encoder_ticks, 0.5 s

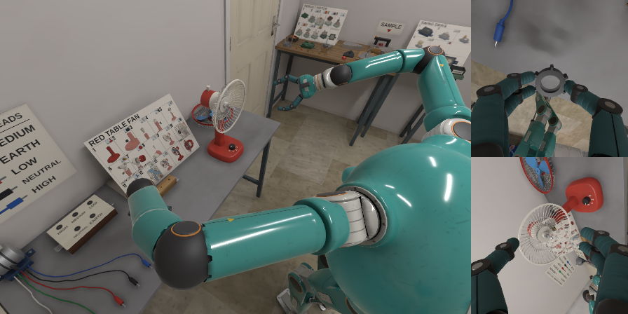R joints 122 69 -93 116 -120 30 91, 582 -22 326, 62 59 -51, -70 13 -70, 89, tips 0 -54 146, 12 53 147, -12 52 147. L joints 60 109 -69 92 -65 61 -39, 374 569 84, 0 -9 -100, 83 -55 5, 40, tips 0 29 145, 12 -28 146, -12 -28 146. Torso joints 434. Base. Camera -34 554 796, 60 -36 -71, -50 -87 2
3438,2836,992,3363,680,2390,3088,89,0,-54,146,12,53,147,-12,52,147,2725,3289,1258,3099,1303,2745,1602,40,0,29,145,12,-28,146,-12,-28,146,434,0,0,2048

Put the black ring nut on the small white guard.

3438,2836,992,3363,680,2390,3088,89,0,-54,146,12,53,147,-12,53,147,2725,3327,1272,3079,1568,2798,1868,25,0,7,137,12,-12,142,-12,-11,141,434,0,0,2048
